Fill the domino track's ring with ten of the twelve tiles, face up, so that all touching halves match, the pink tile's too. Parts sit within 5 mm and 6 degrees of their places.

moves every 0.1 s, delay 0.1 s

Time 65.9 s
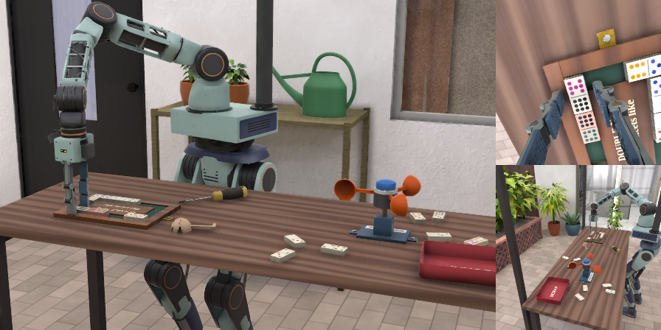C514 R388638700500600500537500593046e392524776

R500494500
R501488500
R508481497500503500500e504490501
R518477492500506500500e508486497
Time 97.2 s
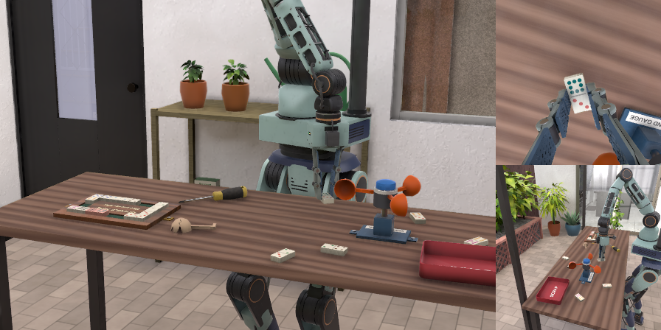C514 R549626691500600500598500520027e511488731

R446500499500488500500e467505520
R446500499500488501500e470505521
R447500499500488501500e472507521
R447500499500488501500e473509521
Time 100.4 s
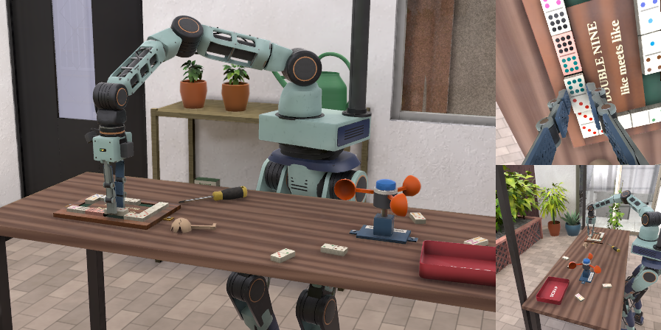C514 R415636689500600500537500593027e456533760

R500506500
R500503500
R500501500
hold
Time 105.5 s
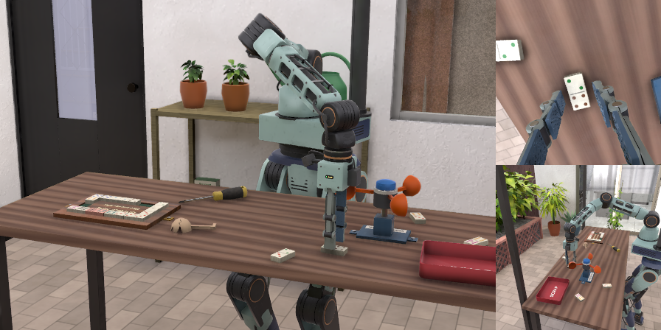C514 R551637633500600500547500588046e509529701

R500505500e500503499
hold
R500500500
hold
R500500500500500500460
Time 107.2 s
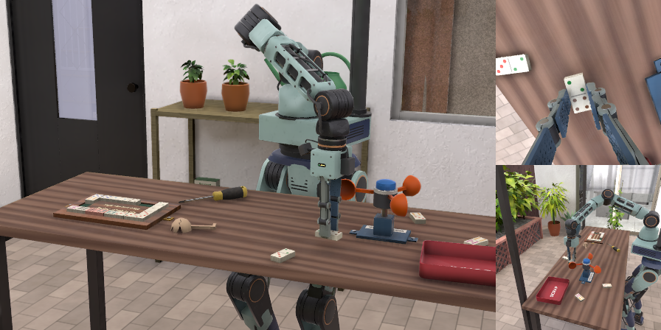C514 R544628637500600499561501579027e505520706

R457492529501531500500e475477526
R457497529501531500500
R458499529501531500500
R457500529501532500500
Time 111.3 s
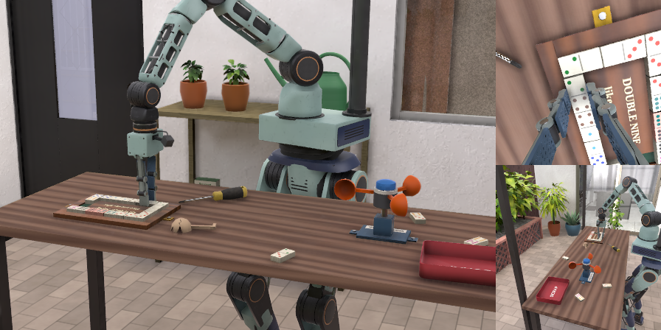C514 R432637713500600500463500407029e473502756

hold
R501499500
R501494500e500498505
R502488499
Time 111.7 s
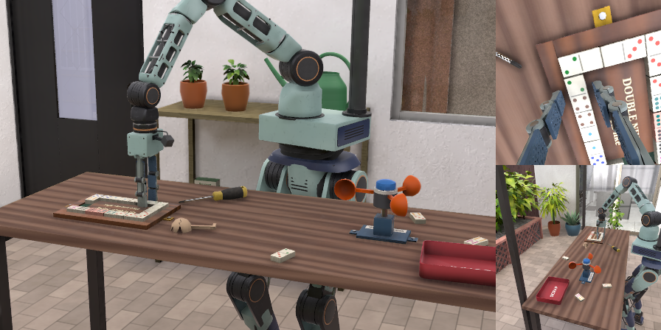C514 R432637713500600500463500407046e473502756

R509479498500499500500
R519473493500497500500
R532474489500495500500
R542479487500494500500
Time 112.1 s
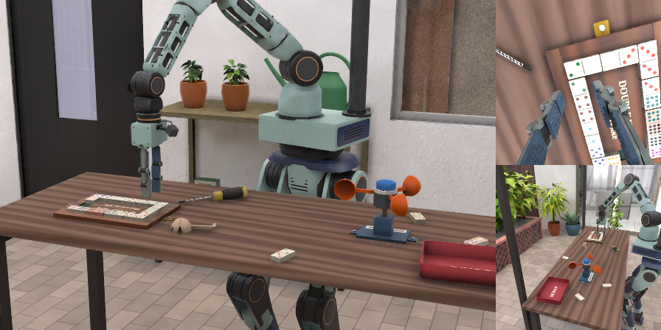C514 R437629712500600500465500406046e478496758

R548483485500494500500
R549486485500494499500
R548488485501493499500e522486496
R548488485501493499500e521487497
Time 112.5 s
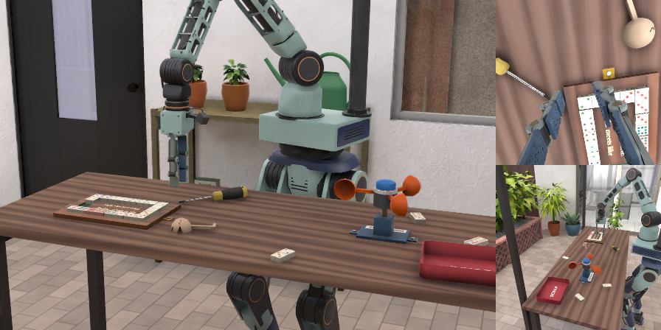C514 R457621705499600500474499403046e490486756

R549488485500493499500
R549488485500494499500
R549488484500493499500
R549488484500493500500
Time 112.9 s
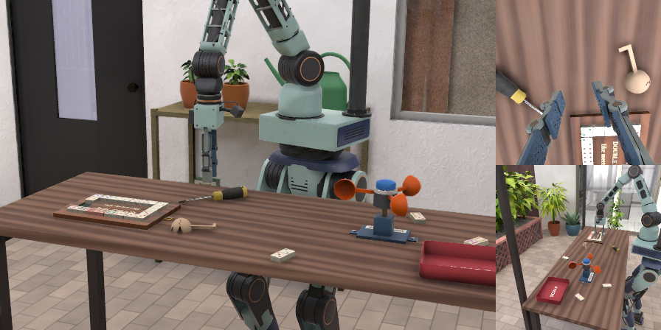C514 R481614698500600500486500401046e503479753

R549488485500494500500
R549488485500493499500
R549488485500493499500e515496497
R548488484500494499500
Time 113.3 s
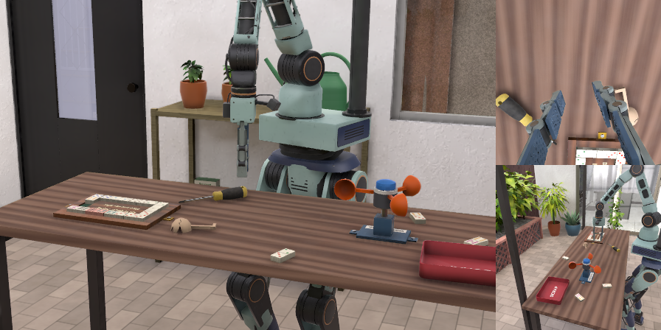C514 R500610692499600500495500400046e511476752

R548489485500494499500
R548488484500493499500
R549488484500493500500
R549488484500493500500
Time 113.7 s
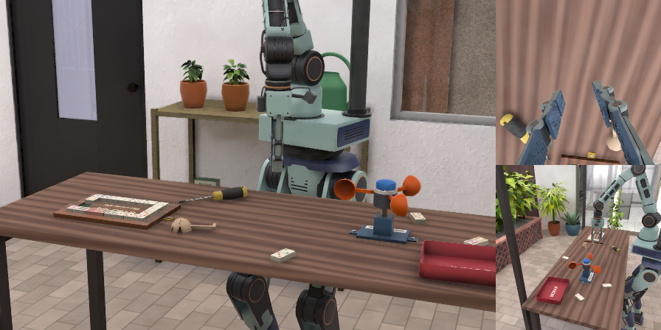C514 R522604685500600500505500400046e518475749

R549489484500493499500
R549490484500493499500e508504486
R548492484500494499500e508506483
R549493484500493499500e510507481
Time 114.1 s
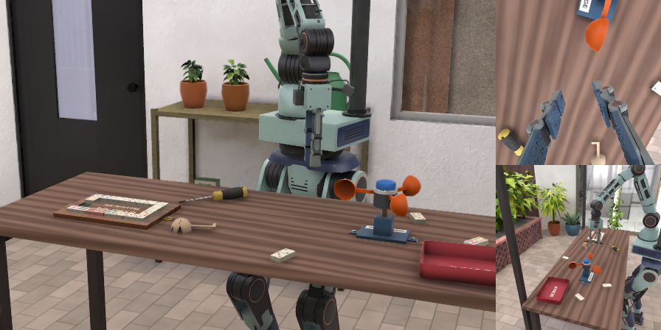C514 R544599678499600500516500401046e523476744

R550495483499493500500e512509479
R551497483499493500500
R549500483500493499500
R549502483500493499500
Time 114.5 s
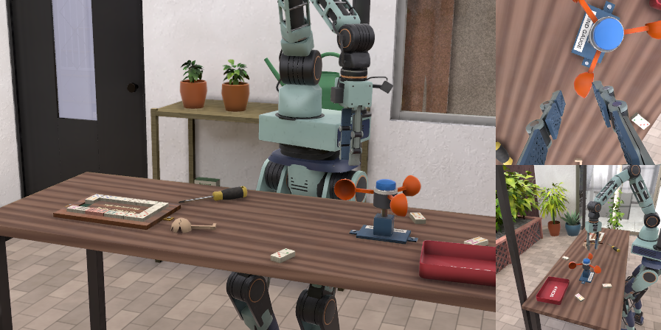C514 R569597669499600500527500404046e531482731

R549505483499493500500
R550508483499493500500
R549512482500494499500
R547516482500494499500e523527472
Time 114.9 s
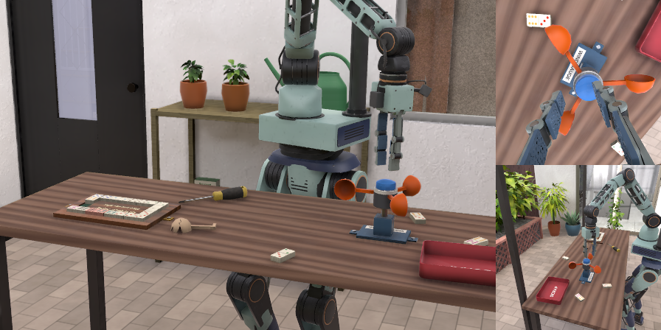C514 R588599663499600500536501407046e538488722

R546520483499493499500e525530473
R545523483499493500500e528532476
R543526484499494500500
R541529484499494499500
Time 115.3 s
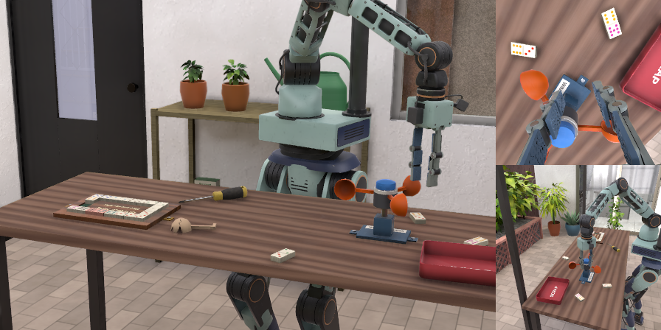C514 R611609654499600501546501411046e554506707

R540531484499494499500
R540531484499495499500
R536531485499495499500
R529530488498496499500
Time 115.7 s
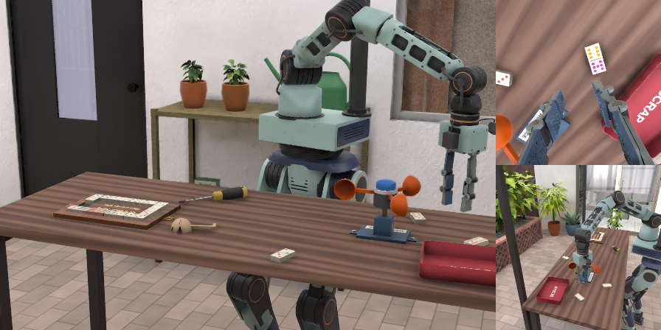C514 R629622647499600501553502415046e569524702

R520527492498497499500
R511520494499498499500
R504512496
R501506498
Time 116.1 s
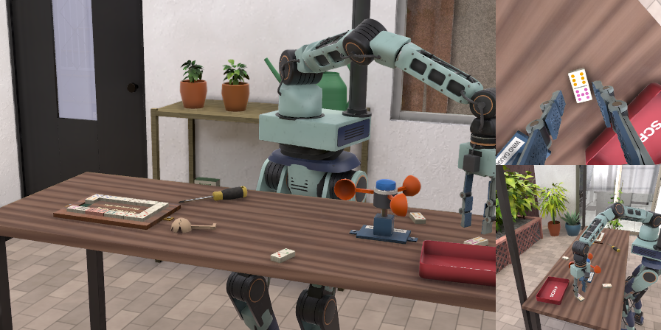C514 R636632644500600501557501418046e575533701

R501502500
hold
hold
hold
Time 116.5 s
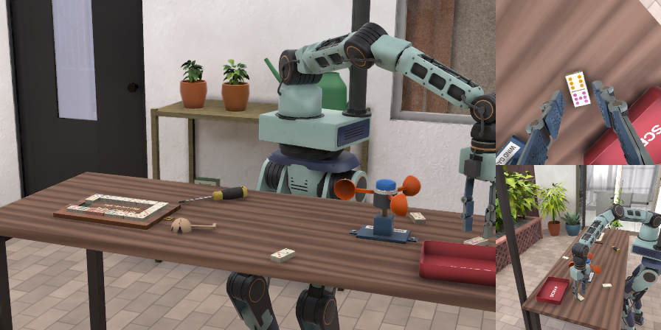C514 R636634644500600500557500418046e576534701

R499506500
R500513500
R500514500
R500509500
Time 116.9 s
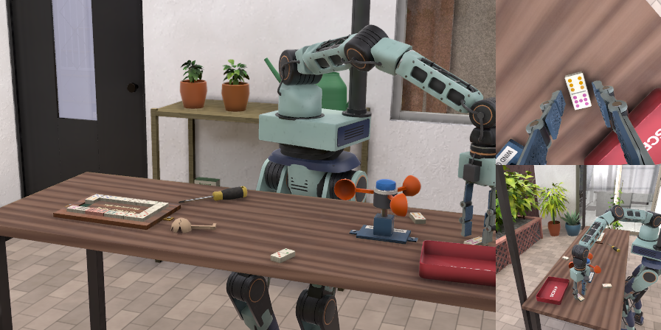C514 R636637644500600500557500418046e576536700

R500505500
hold
hold
hold
R500499500500500500460
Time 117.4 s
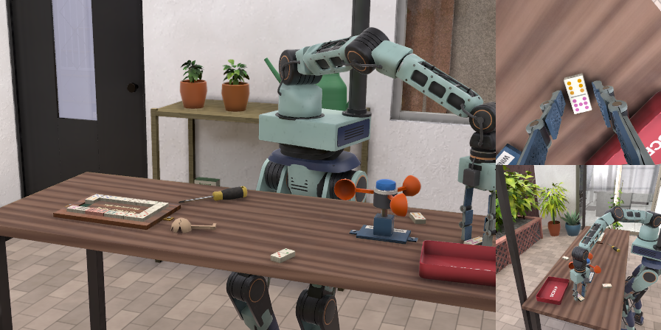C514 R636639644500600500557500418046e576537700

R500500500500500500460
R500500500500500500460
R500500500500500500463
hold
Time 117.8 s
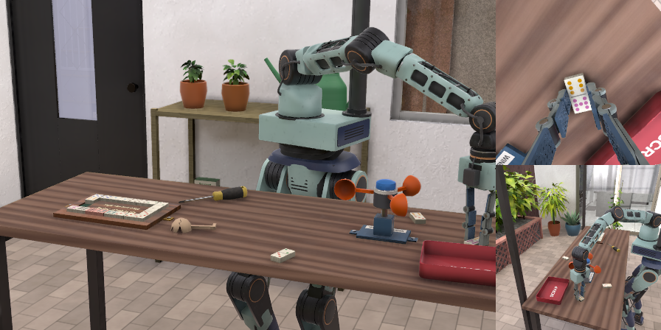C514 R636639644500600500557500418027e576537700

hold
R500497500
R500491500e497497499
R497480501e493489499
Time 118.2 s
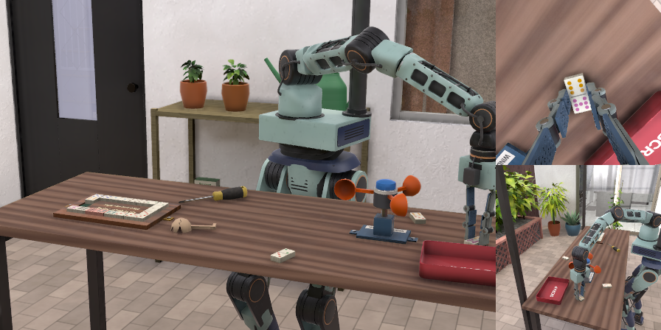C514 R636638644500600500557500418027e576537700

R492469502500499500500
R483460504
R473457507500498500500
R466459509501498500500
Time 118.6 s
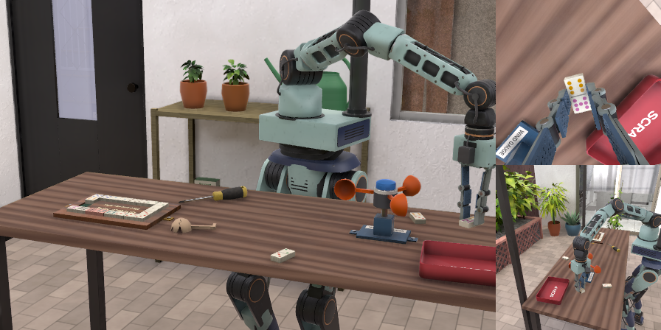C514 R631624645500600499558499418027e571527701

R462463510502498501500
R459466511501497501500
R457469512501497501500e463467513
R454473512501497501500
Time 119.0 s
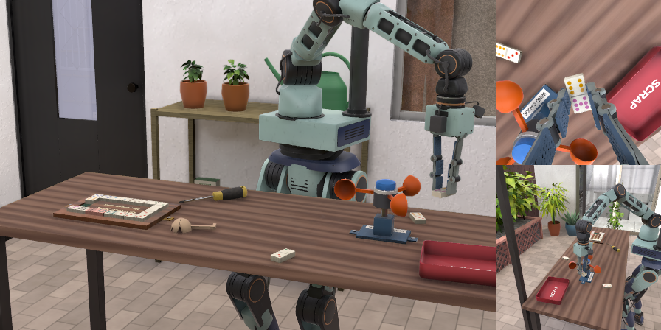C514 R614608650500600499561499421027e556508706

R452477512501497500500
R451480513501497500500
R450483514501496500500
R450487513501496500500
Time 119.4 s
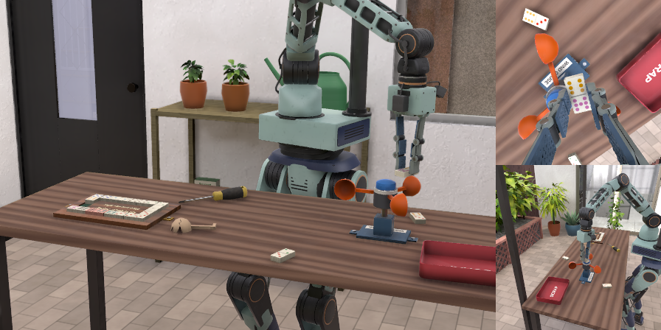C514 R593598656501600499565499424027e540494715

R448490514501497501500e469484523
R447494514501497501500e471486523
R447497514501496500500
R448499514501496500500
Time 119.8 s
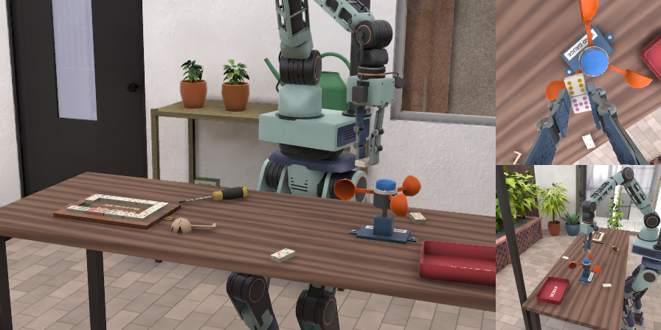C514 R570594662500600499569499428027e527486726

R448502514501497501500
R449504514501497501500
R448506513501496500500e479496519
R448508513500496500500e478498518
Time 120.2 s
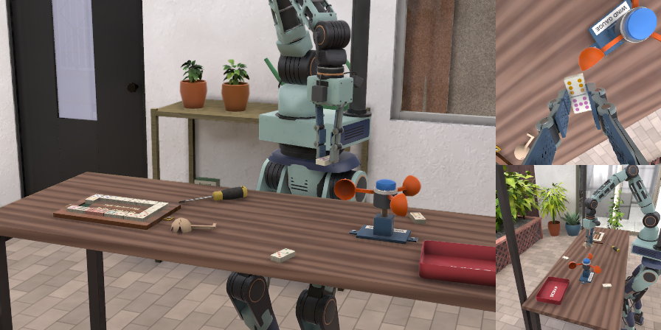C514 R547595668500600500573500432027e518481737

R448510514500497501500e480498517
R450510514500497501500
R450510514501497500500
R448510514501497500500
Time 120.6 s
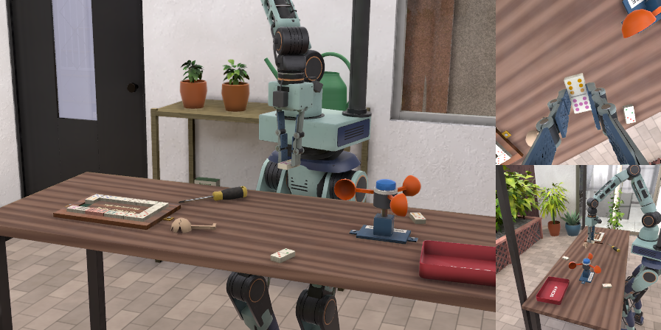C514 R524600675500600500577500436027e508480745

R448510514500496501500
R449509514500496501500
R449510514500496500500e478507513
R449510513500497500500e476509512
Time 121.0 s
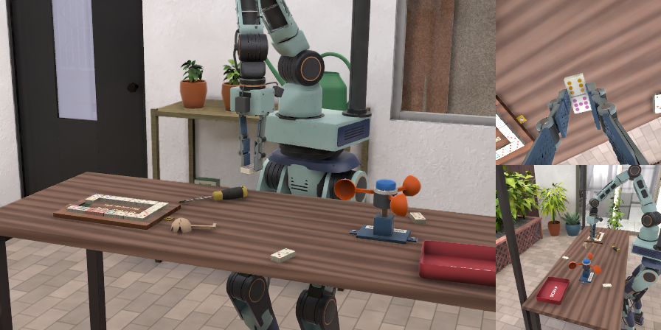C514 R501604681500600500580500440027e500481751

R448510513500497501500e478510512
R449510513500496501500
R450510513500496501500
R448510514500497500500
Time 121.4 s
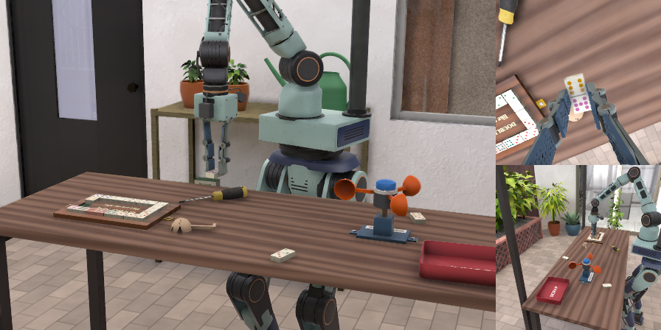C514 R478608687500600500583500445027e490486756

R448510514500497500500
R448510514500497501500e477516511
R449510513500496501500
R448510513500496501500
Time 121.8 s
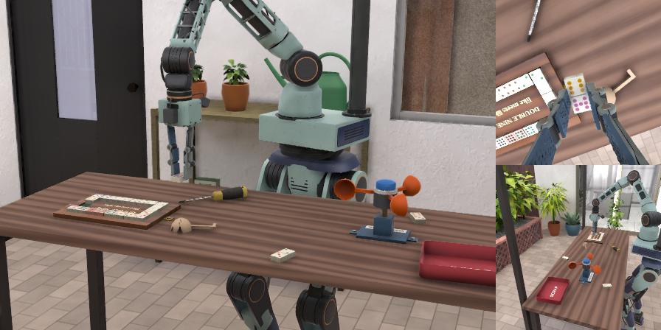C514 R455613693500600500586500449027e480493761

R449510513500497501500
R448510514500497501500
R448510514500496500500e479525509
R449510514500496501500e479527508
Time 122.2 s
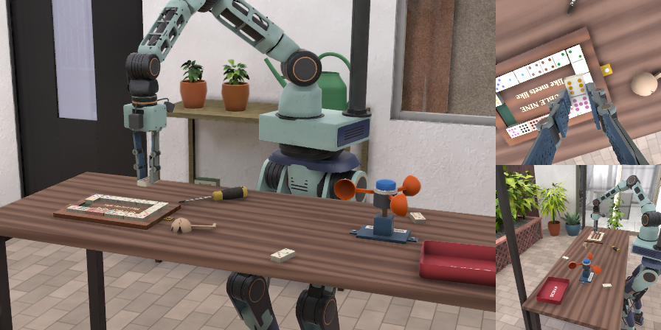C514 R432617699501600500589500454027e471502765

R449511513500497501500
R448511513500497501500
R449511513499496501500
R451512512499496501500
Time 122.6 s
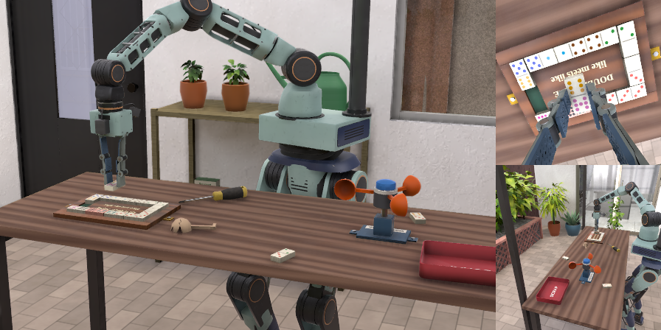C514 R409622706501600500591499459027e462515767

R454514511500497501500
R463517508500498501500
R476517506
R487513503500499501500
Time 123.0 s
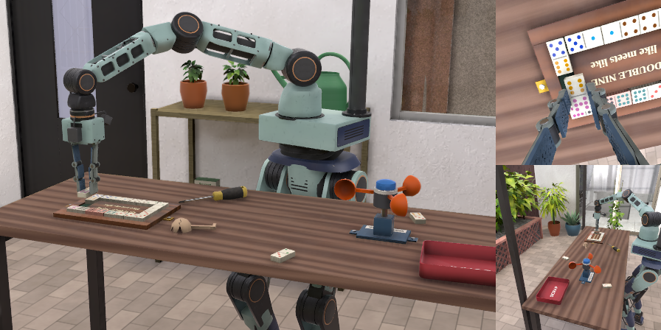C514 R391629711501600500593499463027e456531764

R494507500
R499503499
R500500500500500501500
hold
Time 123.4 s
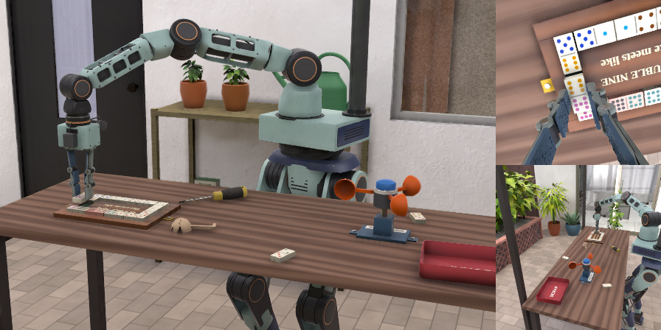C514 R389632711500600500593500464027e455535763

hold
hold
R500504500
R500507500
R500510500
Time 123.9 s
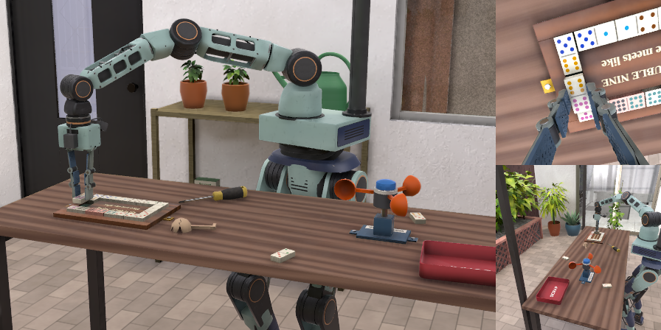C514 R389633711500600500593500463027e455535763

R500510500
R500508500
R500506500
hold
